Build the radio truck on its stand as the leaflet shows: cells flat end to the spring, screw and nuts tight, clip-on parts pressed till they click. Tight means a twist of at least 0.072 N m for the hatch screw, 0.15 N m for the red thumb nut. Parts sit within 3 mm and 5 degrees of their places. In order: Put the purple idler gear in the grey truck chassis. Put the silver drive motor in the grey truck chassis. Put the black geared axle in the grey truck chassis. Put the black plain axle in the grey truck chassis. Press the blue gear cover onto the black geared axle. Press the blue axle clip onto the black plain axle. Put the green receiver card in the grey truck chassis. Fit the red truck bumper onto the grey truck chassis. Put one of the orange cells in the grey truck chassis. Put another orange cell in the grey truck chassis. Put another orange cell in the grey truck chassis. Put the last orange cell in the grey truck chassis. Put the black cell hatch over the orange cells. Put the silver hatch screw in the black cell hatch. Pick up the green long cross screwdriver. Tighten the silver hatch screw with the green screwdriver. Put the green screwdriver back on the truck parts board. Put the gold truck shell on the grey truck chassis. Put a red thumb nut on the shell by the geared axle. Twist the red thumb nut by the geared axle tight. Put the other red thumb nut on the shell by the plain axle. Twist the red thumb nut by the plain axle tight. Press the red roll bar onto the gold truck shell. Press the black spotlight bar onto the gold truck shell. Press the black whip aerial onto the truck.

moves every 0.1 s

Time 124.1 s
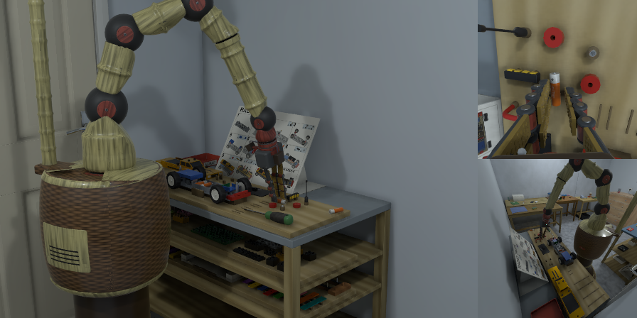C514 R531664766517597520437526427020e467506742

R500504501
hold
hold
R499499499500499500480
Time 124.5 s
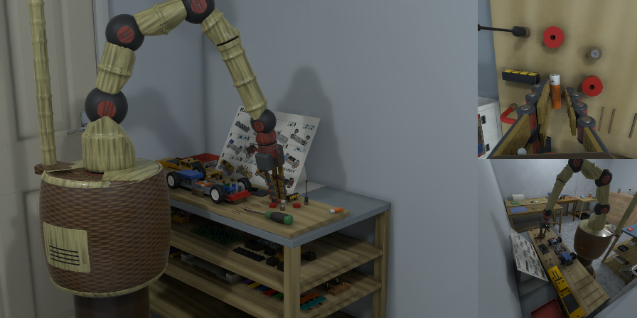C514 R531665767517596520437526427020e468508743

hold
hold
hold
R498498500
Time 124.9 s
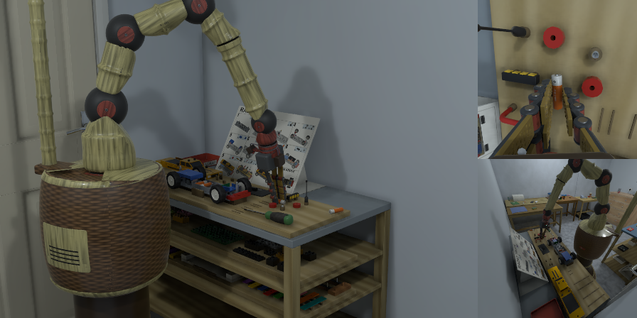C514 R531666767517597520438526426014e468508743

hold
hold
hold
hold
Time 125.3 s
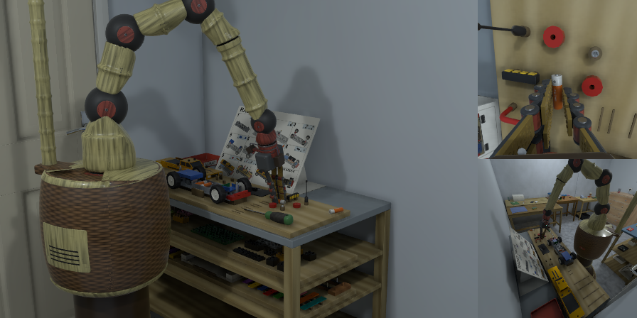C514 R531665767517597520438526426013e468508743

hold
R499489500
R498478500
R493465502500496500500
